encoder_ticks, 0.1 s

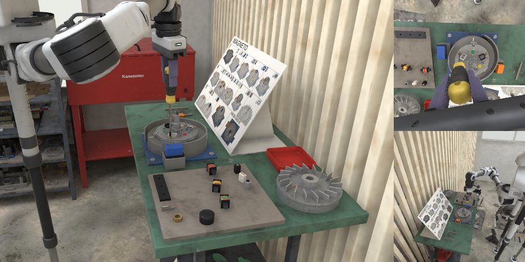R joints 57 103 -67 130 -67 98 -132, 571 66 217, 2 1 -100, -48 87 0, 31. Torso joints 663. Base. Camera 636 -888 519, 1 90 -43, 100 0 2
2699,3214,1282,3527,1289,3158,546,31,663,0,0,2048

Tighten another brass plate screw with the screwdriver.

2705,3230,1263,3533,1287,3134,661,25,663,0,0,2048
